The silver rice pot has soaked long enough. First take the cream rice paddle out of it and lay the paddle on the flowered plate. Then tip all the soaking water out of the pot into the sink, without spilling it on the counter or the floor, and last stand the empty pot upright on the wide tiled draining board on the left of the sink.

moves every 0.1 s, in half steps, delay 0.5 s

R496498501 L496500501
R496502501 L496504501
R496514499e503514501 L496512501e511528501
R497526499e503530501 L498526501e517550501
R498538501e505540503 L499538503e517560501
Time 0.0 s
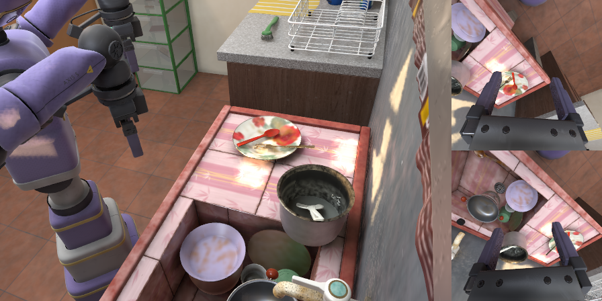C542 R446600370499600500458500591068e413562325 L433592433500600500458500591068e403555479

R498548501e506546500 L499548503e516564503
R496550501e506548500 L496550501e516562503
R494542500e504544501 L496544499e513556502
R496534499e503538503 L496536499e510548499
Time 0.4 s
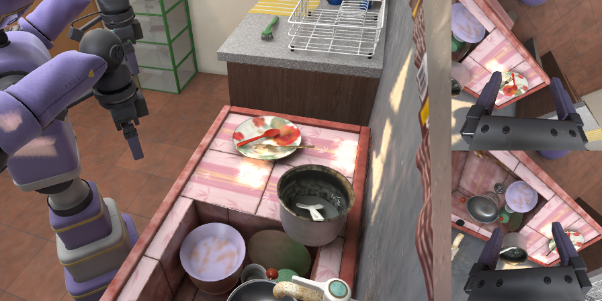C542 R446604370499600500458500591068e413565325 L433596433500600500458500591068e404560479

R496536499e505538503 L496536501e508546499
R496536501e505538503 L496536501e509546501
R496536501e505538503 L496536501e511546501
R496534499e505538503 L496534501e508544499
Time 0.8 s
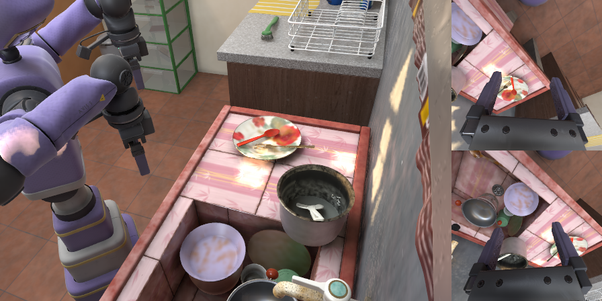C542 R446614370499600500458500591068e414575325 L433607433500600500458500591068e407574480

R496534499e505538503 L496534501e508544499
R497536499e505538503 L496536501e510546499
R497534499e503536503 L496534501e510544499
R496534499e503538503 L496536501e510546499
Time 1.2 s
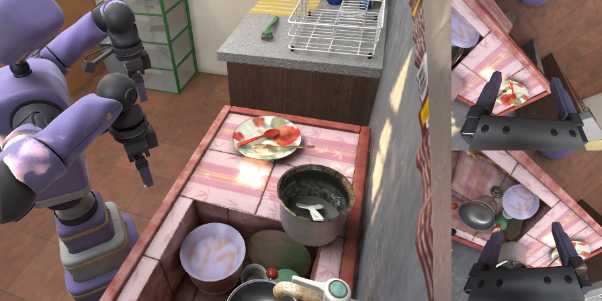C542 R446623370499600500458500591068e414583325 L433615433500600500458500591068e409583481

R496534499e503538503 L496534501e510546499
R496528499e501534504 L496528501e509542497
R496516499e501524504 L496516499e509530495
Le505514496
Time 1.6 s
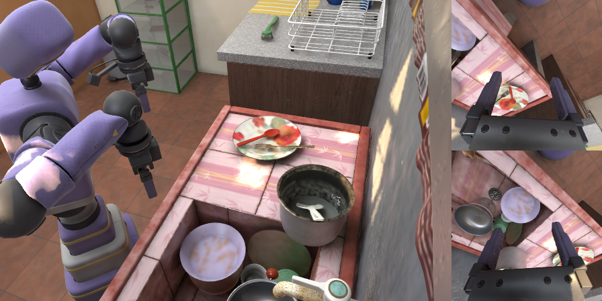C542 R446631370499600500458500591068e414592325 L433623433500600500458500591068e411593481

hold
hold
R496500501
hold
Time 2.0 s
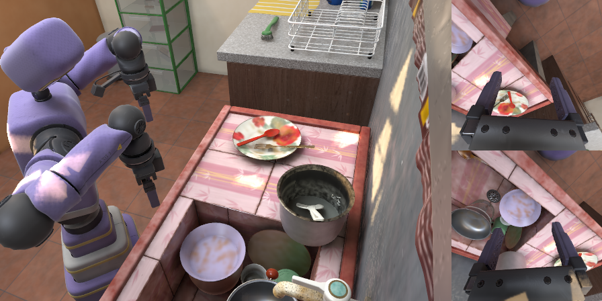C542 R446636370499600500458500591068e413598325 L433629433500600500458500591068e412600481

R502500499501502497500
R514502497506506494500
R528504495511510490496 L496498501
R544504492516514486500
R553504488519518481492
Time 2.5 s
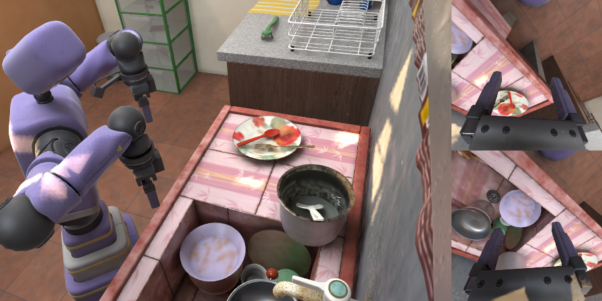C542 R446637370499600500458500591068e413599325 L433629433500600500458500591068e413601481

R557506487520520478500
R561506488522522478497
R563504487522522478500
R561504488522522478496
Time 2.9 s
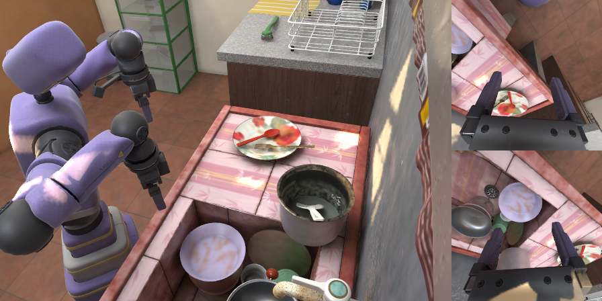C542 R451637369505600506463496593068e412600324 L433629433500600500458500591068e413601481

R561504488524522477500
R563504485524520477497
R563502485522520478500
R561502486522522478497
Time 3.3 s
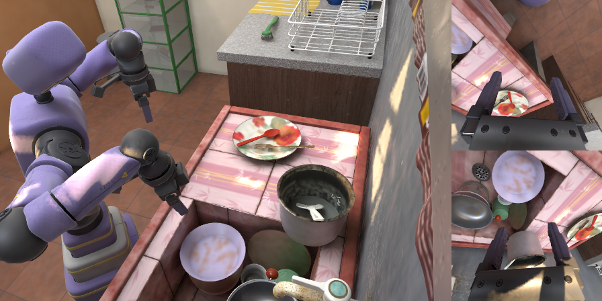C542 R466639366524595522478483596057e410604323 L433629433500600500458500591068e413601481

R561502486525522479500
R563502485524522477496
R563502485522522478500
R561502486522522478497
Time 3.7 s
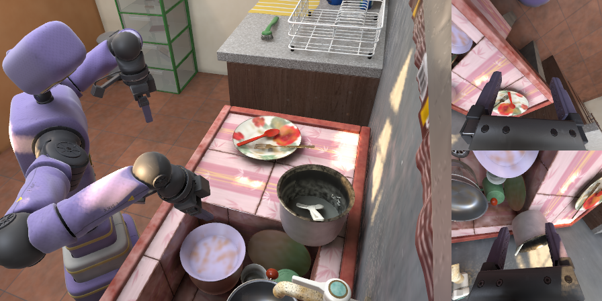C542 R481640362542585533489469594050e410606322 L433629433500600500458500591068e413601481

R561502486522522478500
R560500484523522480496
R561500481525522479500
R559500482524522477497
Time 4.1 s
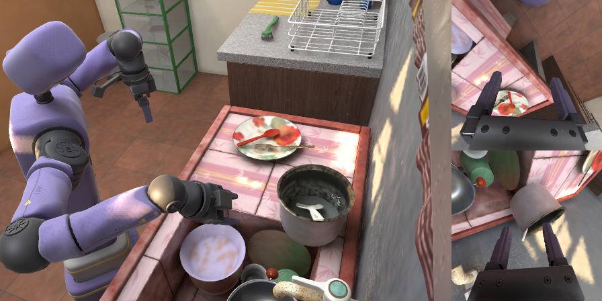C542 R493641359558572538497456590043e412608322 L433629433500600500458500591068e412601481

R558500485522522478500
R554500484521520480500
R546500487518516483500
R534500488514514487497
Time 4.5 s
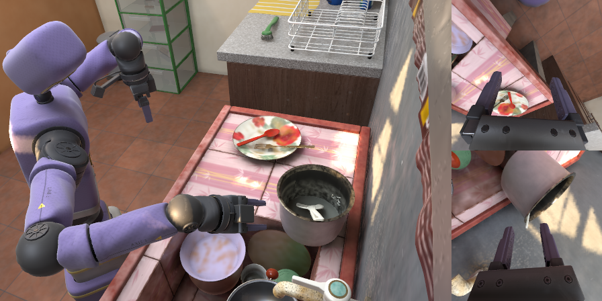C542 R509642355576553538504439579036e418614323 L433629433500600500458500591068e412601481

R523500492511510490500
R511498496506506494500
hold
hold
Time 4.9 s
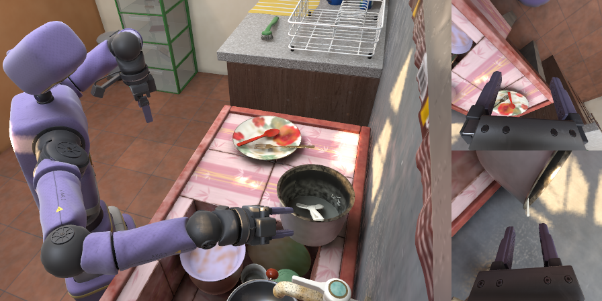C542 R522643352587536533505427568033e425619325 L433629433500600500458500591068e412601481

hold
hold
R512500511
R527504518500500500496
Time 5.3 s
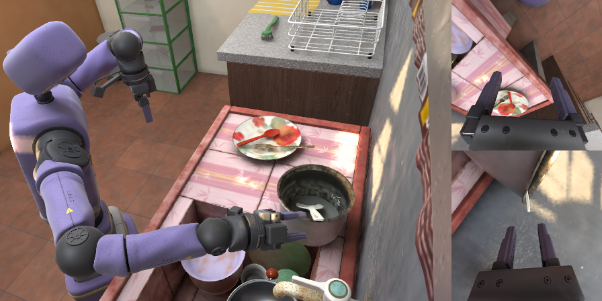C542 R525643350590530530504423564030e427621326 L433629433500600500458500591068e412601481

R539510521
R542510519
R533508516
R519504513
R506500506
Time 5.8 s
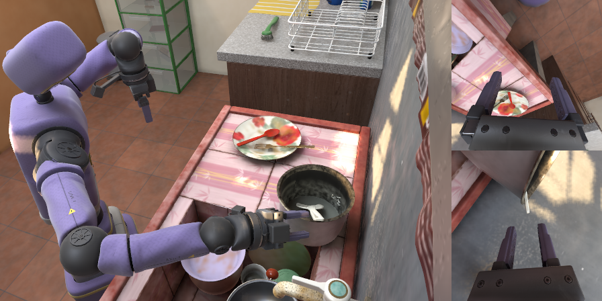C542 R528643352590530530504423564030e428622327 L433629433500600500458500591068e412601481

R499498503499500498497
R496498501499500498497
hold
hold
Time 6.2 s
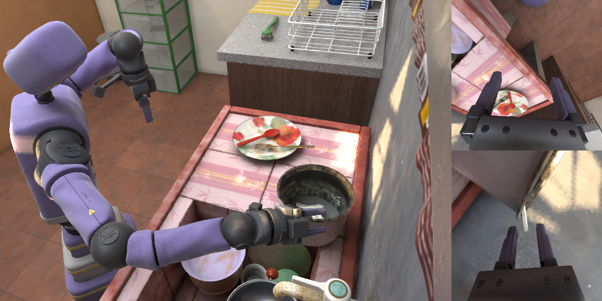C542 R537646355590530530504423564026e437629334 L433629433500600500458500591068e412601481

R494498502500502500477
hold
R494496502500500500500
hold
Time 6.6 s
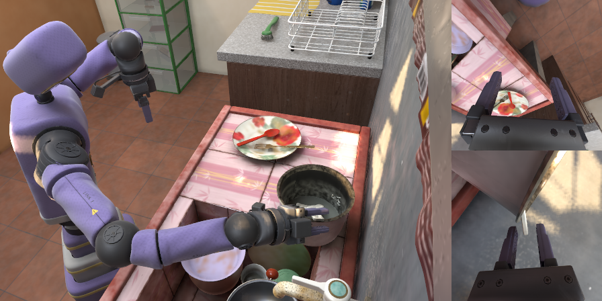C542 R538646355591530530504423564023e438629335 L433629433500600500458500591068e412601481

R494494502
R494482496502500499500
R493466485504502501500
R490450478508504504500
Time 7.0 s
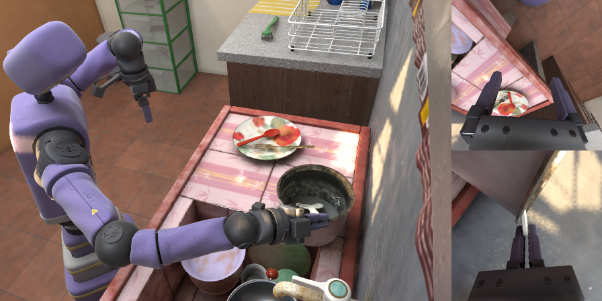C542 R538646355591530530504423564004e438629335 L433629433500600500458500591068e412601481

R491438473514504504500
R492430471518506504500
R492430471523508507500
R492440477521508506500
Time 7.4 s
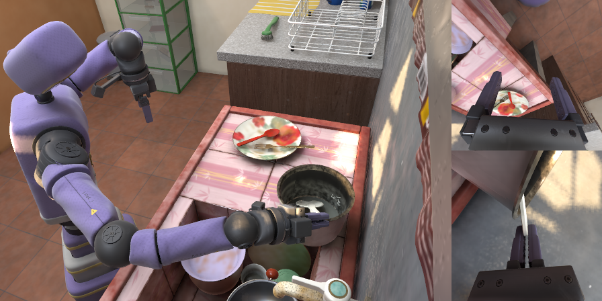C542 R537643353591530530505422563004e437628334 L433629433500600500458500591068e412601481

R492452484516506505500
R494466489512504504500
R496478493509502501500
R495488497
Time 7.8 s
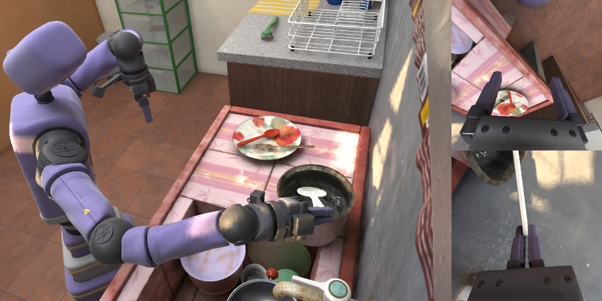C542 R536631348590530530510416554004e437626334 L433629433500600500458500591068e412601481

R494496502502502499500
R494498502
R494498502500500500500
hold
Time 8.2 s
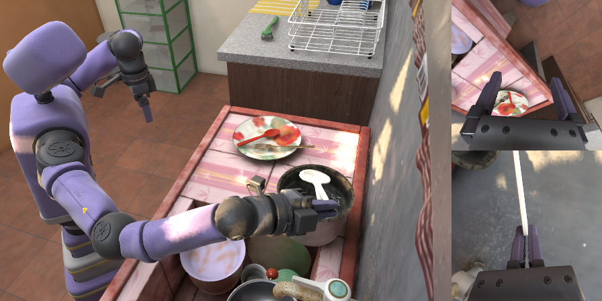C542 R536621344590530530516411542004e439623335 L433629433500600500458500591068e412601481

R496498506
R491500522503498501500
R487504542507496502500
R483508567512494504500
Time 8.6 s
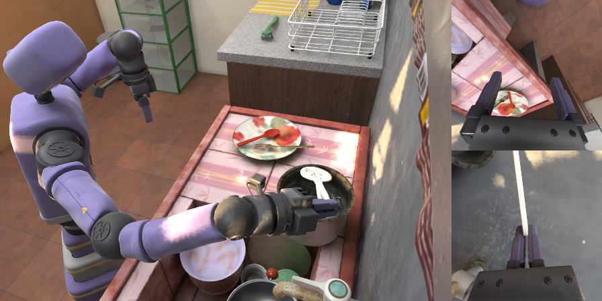C542 R536621344591530530516410541004e439623335 L433629433500600500458500591068e412601481

R477510588515490506500
R474512599517490507500
R473516606519490506500
R473520606519488506500e512508511
